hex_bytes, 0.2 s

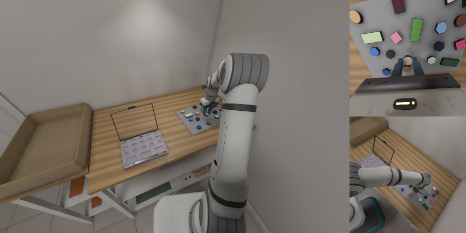R 213 554 619, -1 100 1, 92 0 39, 27. Base. Camera 1408, 0 69 73, 100 0 0

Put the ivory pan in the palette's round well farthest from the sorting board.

7EC5BB7EC800800800CAE800800800
